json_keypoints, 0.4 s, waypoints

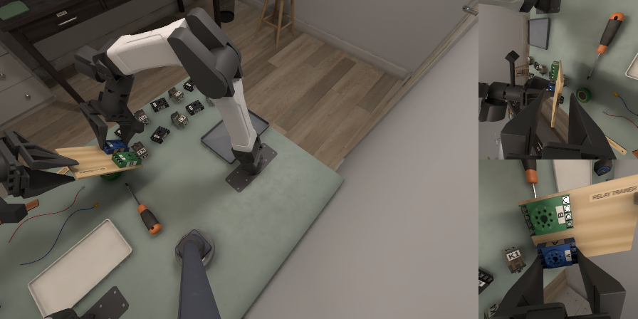R 348 -32 136, 0 69 -72, -1 72 69, 60. L 282 69 216, 4 -72 -69, 2 70 -72, 45. Camera -116 -47 626, 32 -34 -88, -73 -68 0
{"right": {"points": [348.0, -115.2, 222.2, 347.9, -60.5, 108.2, 347.1, -3.2, 163.5]}, "left": {"points": [277.9, 155.2, 299.1, 282.9, 91.6, 192.4, 281.4, 46.3, 239.1]}}

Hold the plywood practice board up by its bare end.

{"right": {"points": [348.1, -115.2, 222.2, 347.9, -56.7, 111.8, 347.1, -6.9, 159.9]}, "left": {"points": [276.3, 111.2, 254.8, 277.7, 45.9, 149.0, 278.1, 1.4, 196.6]}}
